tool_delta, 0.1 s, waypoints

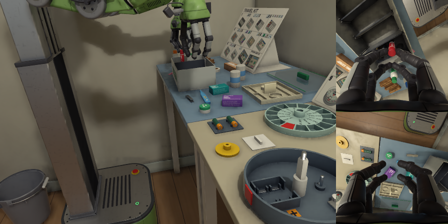R 71 150 749, 0 100 0, -37 0 93, 24, tips 18 -20 147, 18 20 147, -18 20 147, -18 -19 146. L 48 212 1161, -1 100 1, -91 -1 42, 12, tips 19 14 146, 18 -14 146, -18 -5 146, -18 6 146. Base. Camera 1147, -4 41 91, 99 11 0

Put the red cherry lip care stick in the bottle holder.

R500500500500500500501t500499500i500500500m500500500r500499501 L499500522501500500488t500492497i500512496m500510495r500490496 B499500500
